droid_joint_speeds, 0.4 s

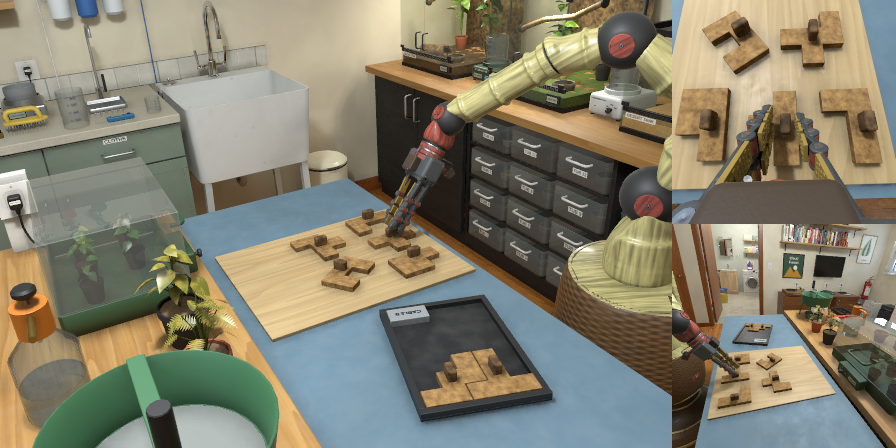R joints 26 -26 74 76 43 44 -87, 583 -115 846, 49 30 -82, 53 -84 1, 28. Torso joints 19. Base. Camera 560 1257 1524, 11 -89 -44, -99 -9 -6

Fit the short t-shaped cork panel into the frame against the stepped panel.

[0.00, 0.01, 0.03, 0.00, 0.03, -0.03, -0.03, 0.79, 0.000, 0.000, 0.000, 0.000]
